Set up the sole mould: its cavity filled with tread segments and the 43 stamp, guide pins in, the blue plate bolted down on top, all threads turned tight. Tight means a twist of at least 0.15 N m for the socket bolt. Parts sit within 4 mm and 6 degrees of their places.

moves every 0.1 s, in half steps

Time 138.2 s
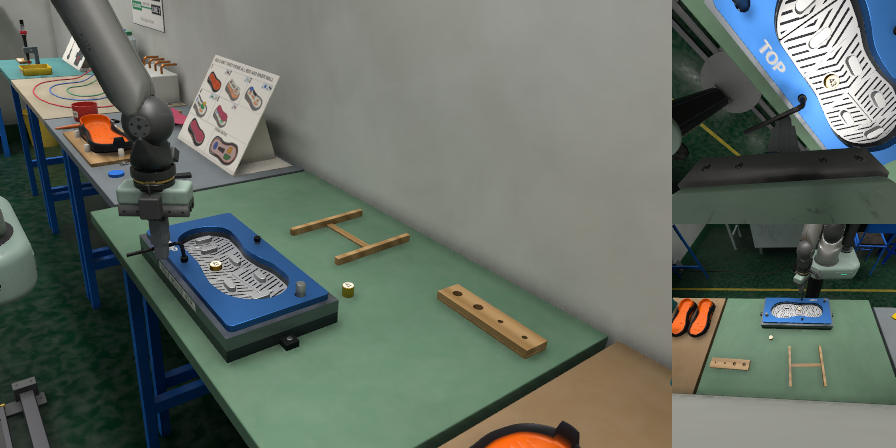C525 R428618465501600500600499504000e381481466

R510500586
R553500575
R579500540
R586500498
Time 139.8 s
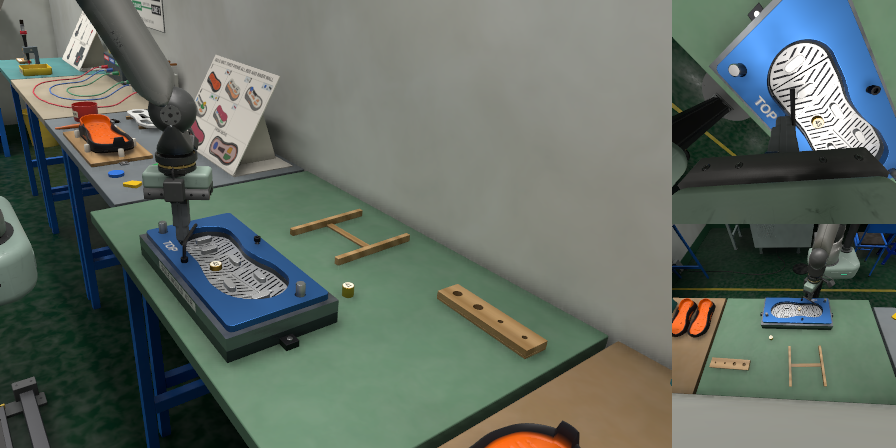C525 R434618481500600499600500505000e386484474

R566500481
R547500457
R525500452
R511500462
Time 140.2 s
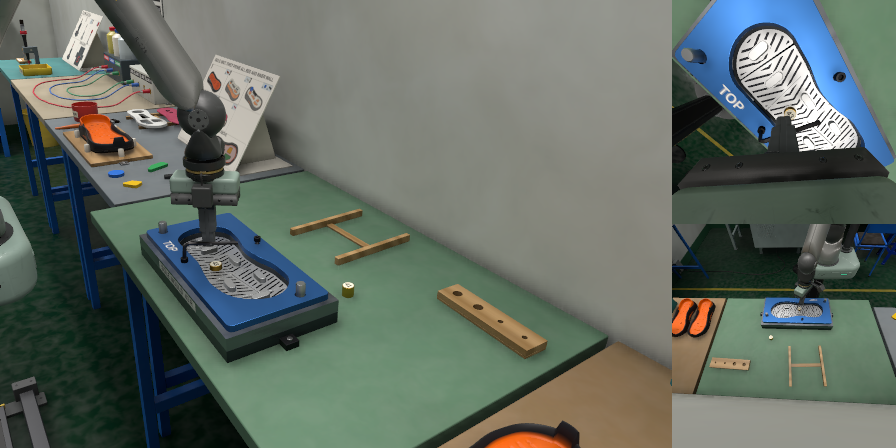C525 R446618476500600500600500504000e392487471

R503500474
R500500480
hold
hold
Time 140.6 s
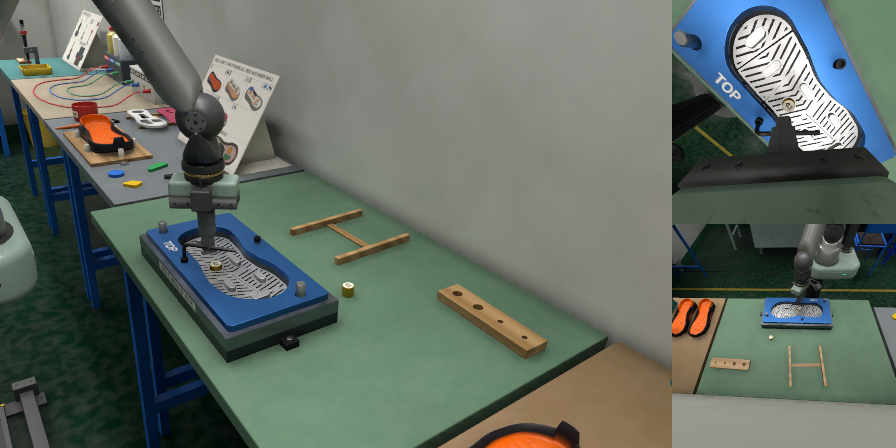C525 R447617472500600500600500504000e392487469

hold
R500500502
R500498508
R498488506502500500500
R494476500508500500500
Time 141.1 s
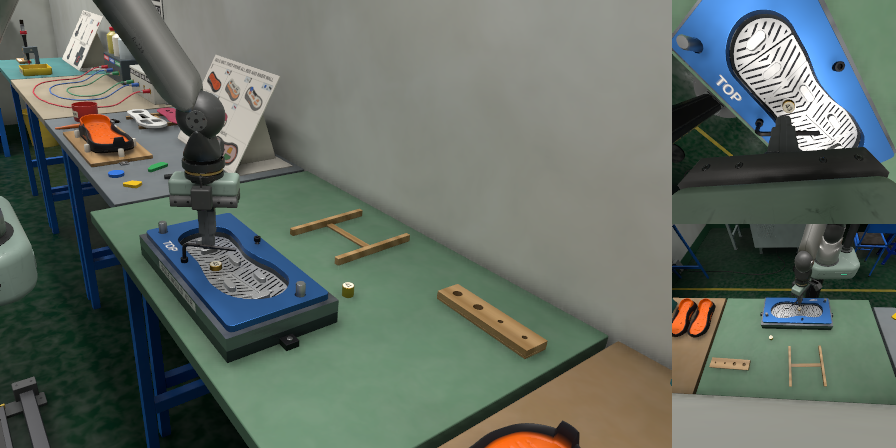C525 R447616473500600501600500504000e391486469

R488466492522502500500
R482464486534504503520
R476476480546504503500
R476490480554504501500
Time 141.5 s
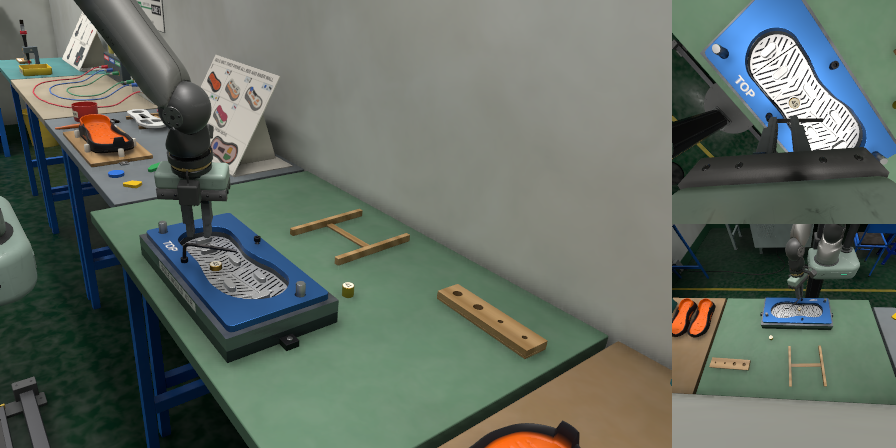C525 R443610470499597524600501502020e386483458

R476496478556506499500
R476500478554506499500
R480514480550504499500
R482526482542504499500
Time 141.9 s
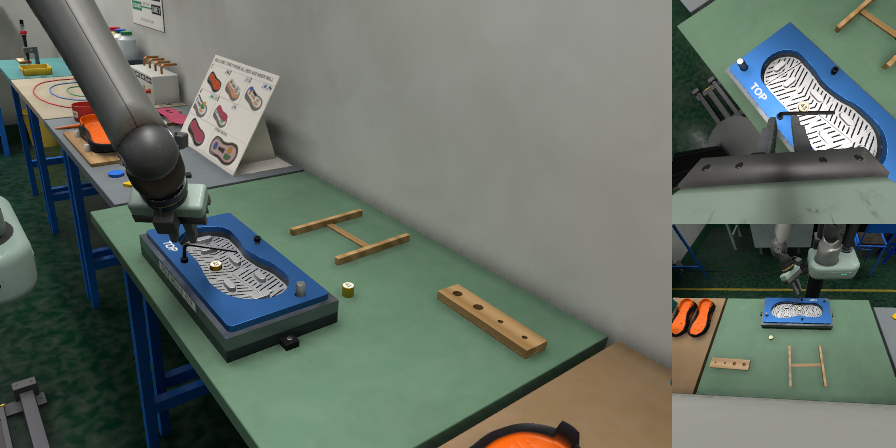C525 R438611465501580560600500498020e391487441

R488522486528504499500
R492512494514502500500
R498506498506500500500
hold
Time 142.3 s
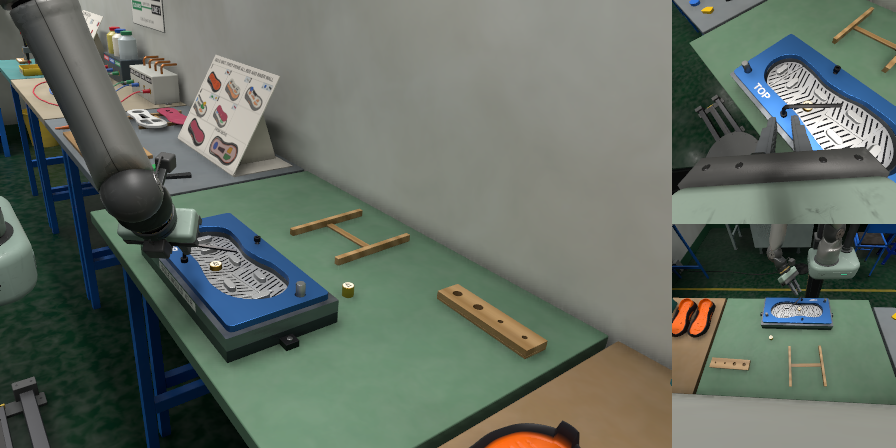C525 R437614463503571571600500496020e395492433

hold
hold
R500512510
R500522520e520510508
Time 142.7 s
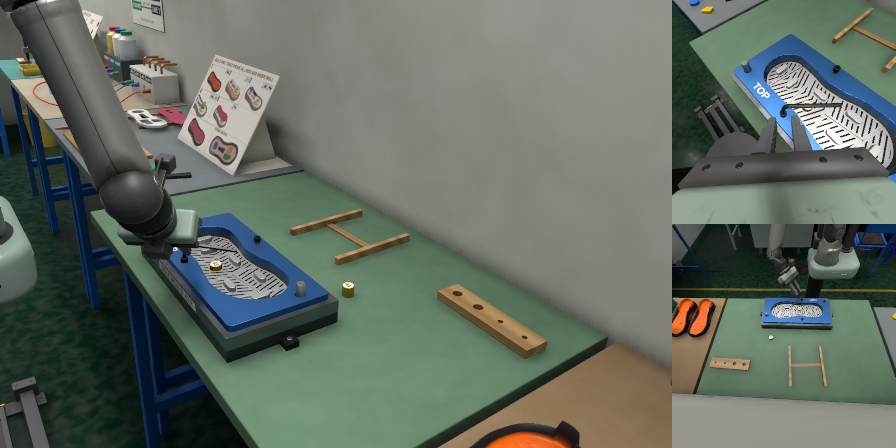C525 R437615464503571571600500496020e396492433

R500524524500498502500e522512508
R500520522
R502514516
R500510510
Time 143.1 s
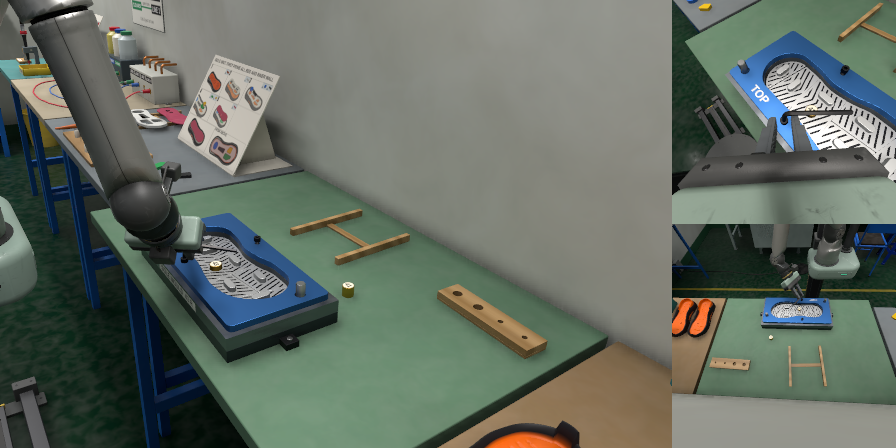C525 R437619469501571571600501497020e400495434

R500504504
hold
R500500500500500500480
R500500500
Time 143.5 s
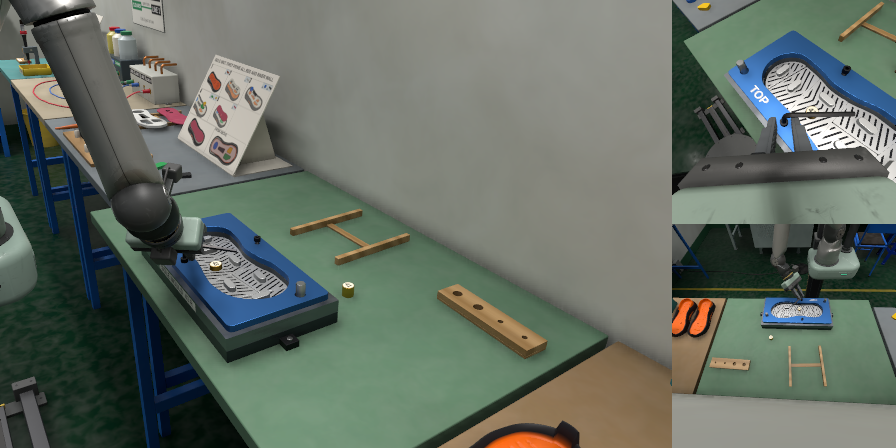C525 R437620469501571571600501497014e401495434

hold
hold
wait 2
R500496500
R500494500
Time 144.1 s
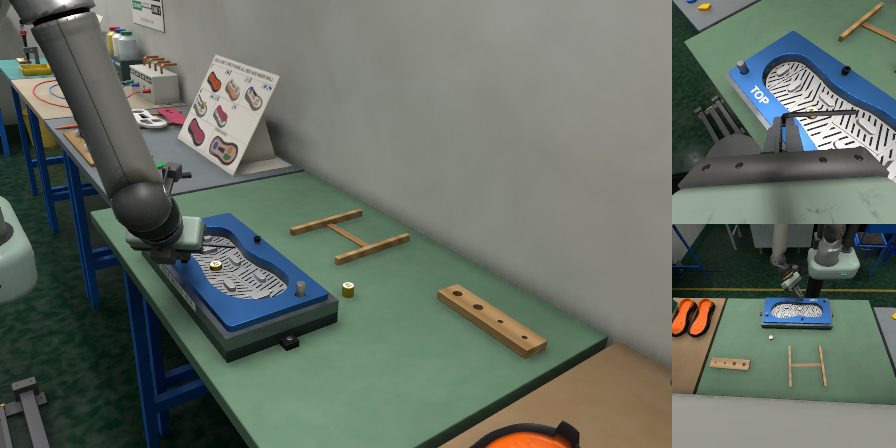C525 R437619469501571571600501497006e400495434

R500488500
R500484500
R506484504
R516488512500496500500
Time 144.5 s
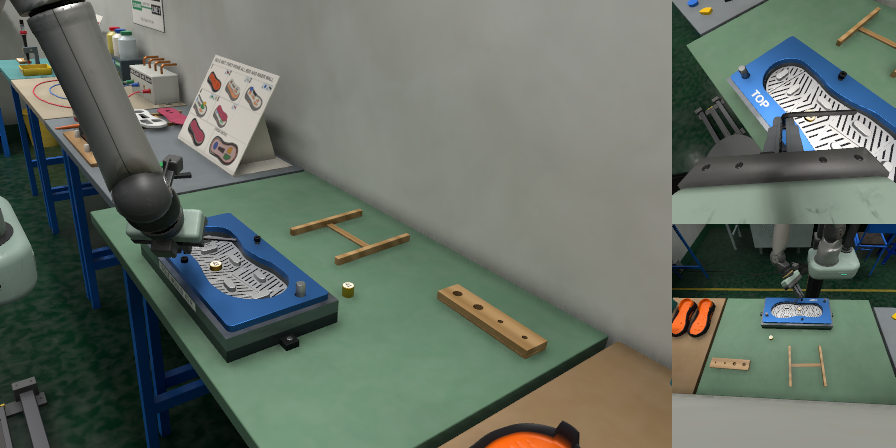C525 R438616470501571570600501498006e398493436

R537494527500490500500
R561498543500484500500
R583500560500480500500
R593500568500478500500
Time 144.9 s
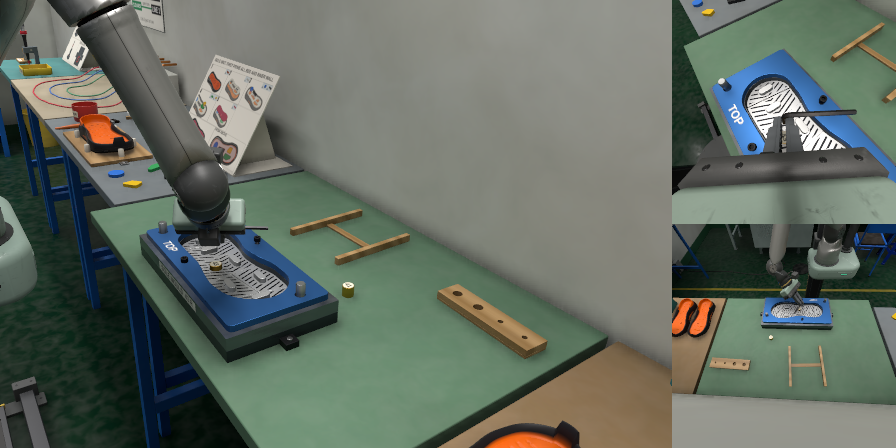C525 R450616478493571570600501509006e406497440

R587500562500478498500
R571498551500482498500
R545498533500490500500
R524500516500496500500
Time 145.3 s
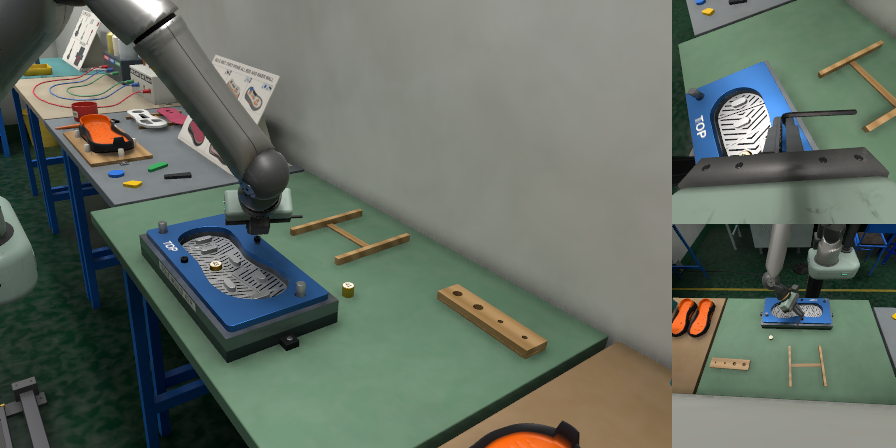C525 R465616490484571568597501522006e416505446

hold
R502500502
hold
hold
R502502496502498498500
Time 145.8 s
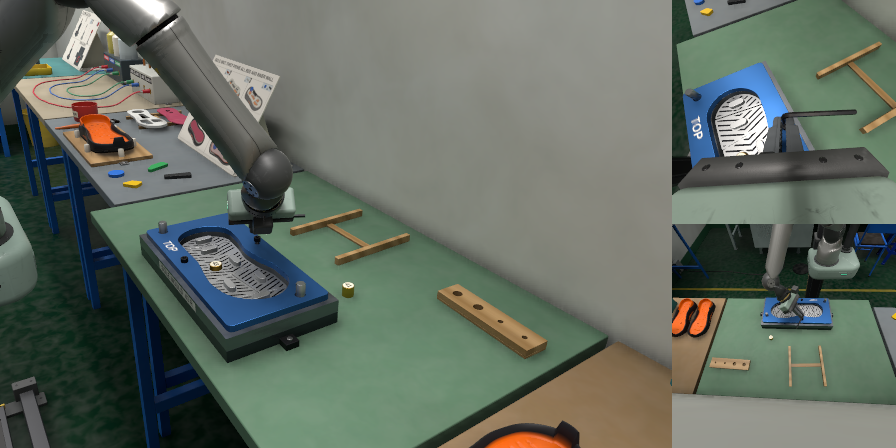C525 R466616490484571568597500523006e416506446

R502506496
R502508496502496498500
R500506498
R500506500500498500500
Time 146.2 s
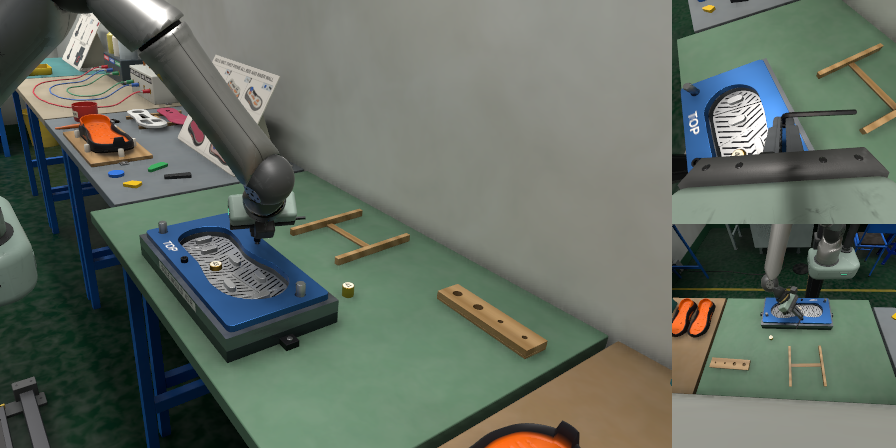C525 R466617490483570569597499525006e417507445

R500504500500500500500
R500502500500508500500
R500502498500516500500
R500502500500520500500
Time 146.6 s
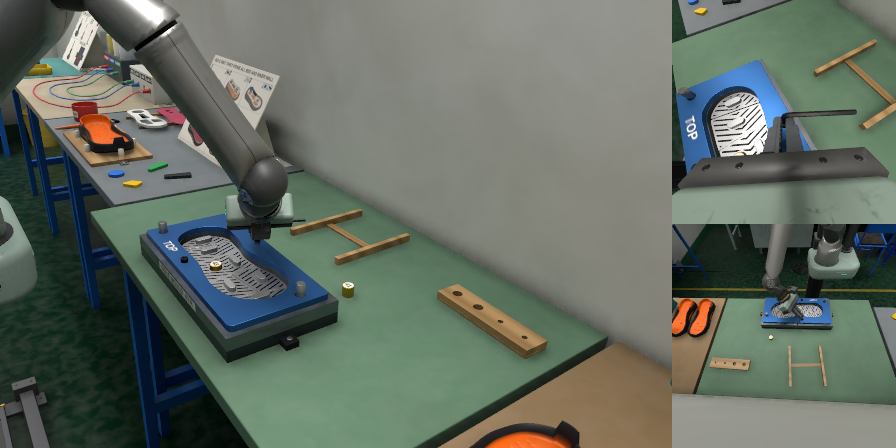C525 R466618490488570570598499518006e417506445

R500502500500522500500
R500500500500522500500
R500498500500520500500
R500500500
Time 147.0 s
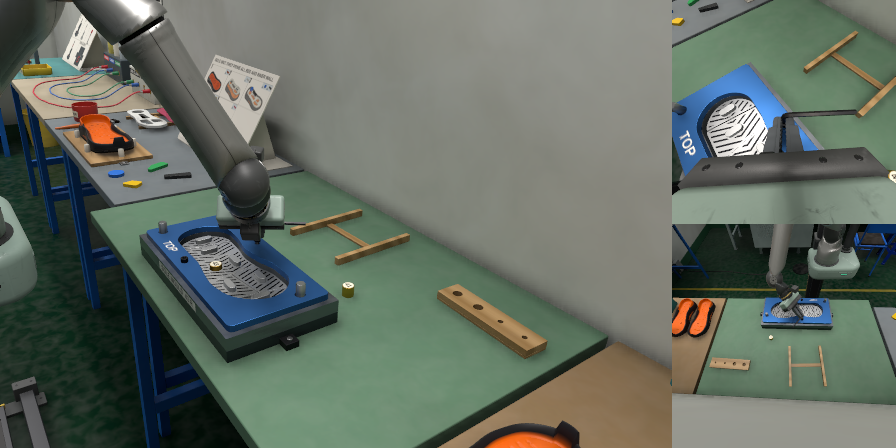C525 R466618490499570571600499502006e414504443

R500500500500500500500
R500502500500494500500
R500504500500492500500
hold
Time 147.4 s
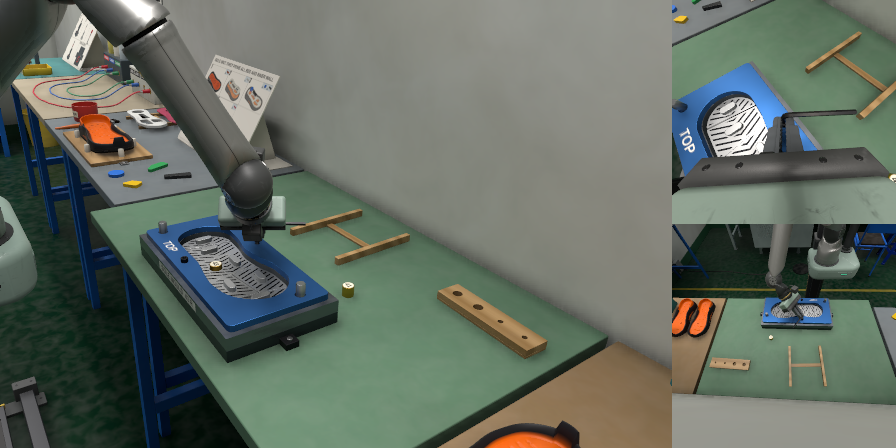C525 R466618490496570571600499506006e415504443

hold
hold
R500500500500500500515
hold
hold
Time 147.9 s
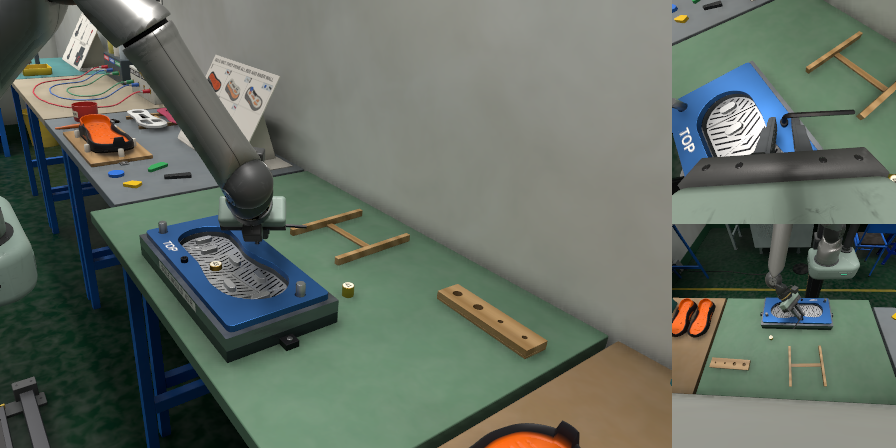C525 R466618490496570571600499506021e415504443

hold
R500496496
R500488488
R502480480
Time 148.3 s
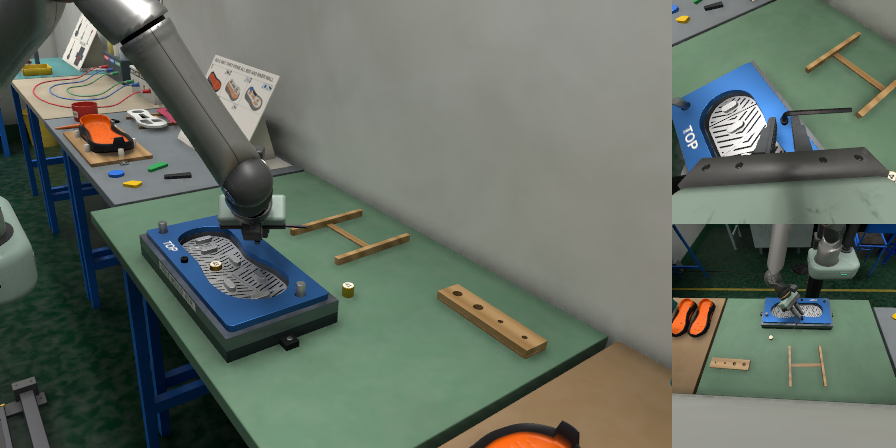C525 R466617488496570571600499506021e414504443

R503474474
R503472474
R503474474
R496482480496500500480
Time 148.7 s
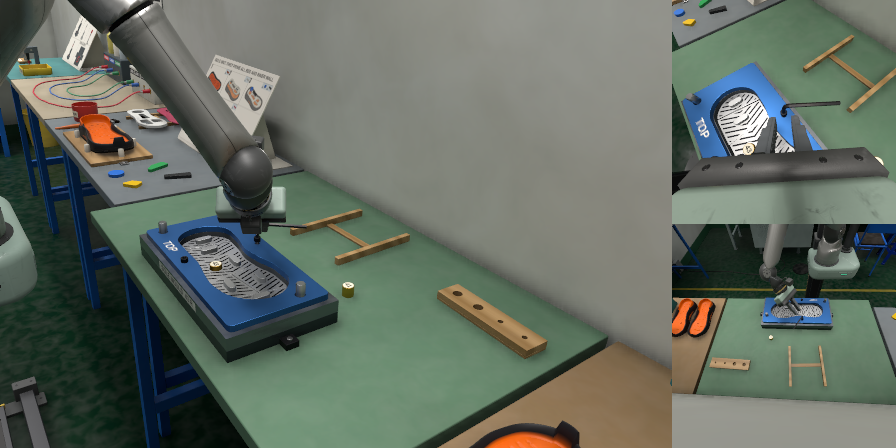C525 R467611482496571571600499506021e411501442

R486494488490500500500
R468504505478498500500
R448512523462498497500
R449514547452500497500
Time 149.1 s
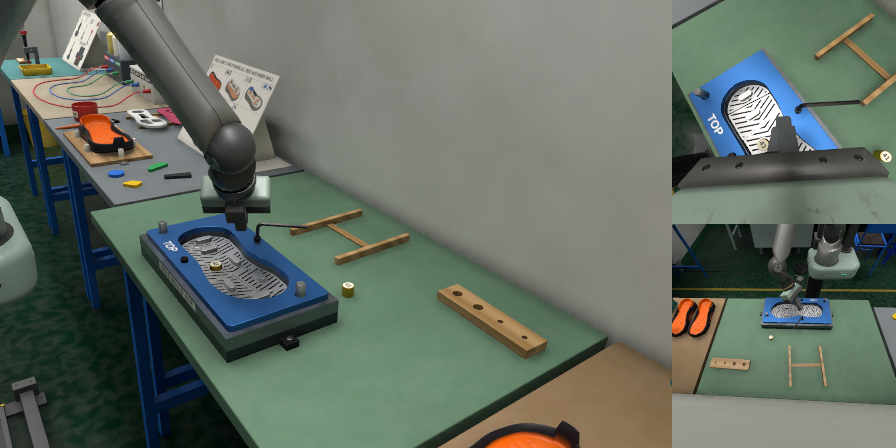C525 R458612485497584554600499507000e404494449

R471514567450500497500
R507514574448500497500
R543514567448500497500e503514628
R569514545450500497500
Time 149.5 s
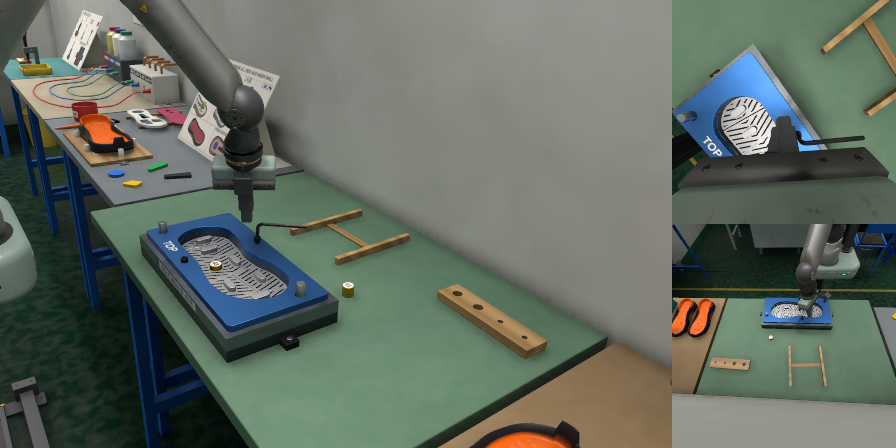C525 R462615500498598519600500507000e400492473

R580514512456500497500
R570512483468500497500
R547508475
R522504480
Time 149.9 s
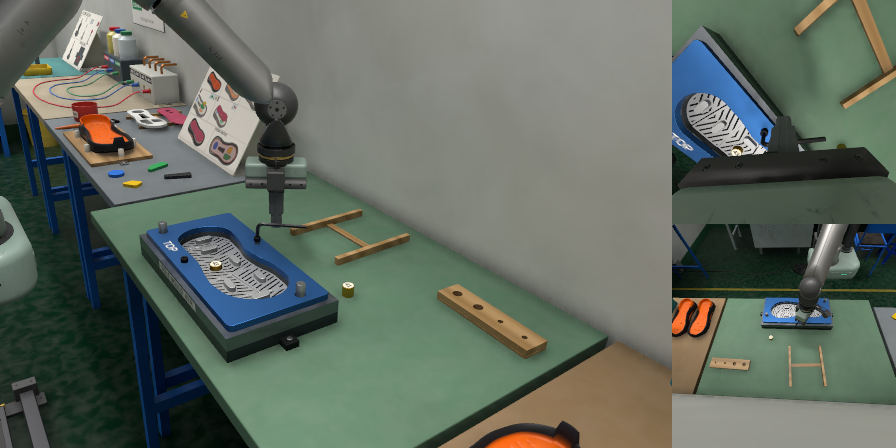C525 R475617497500600501600500507000e406500486

hold
hold
hold
hold
R506500488
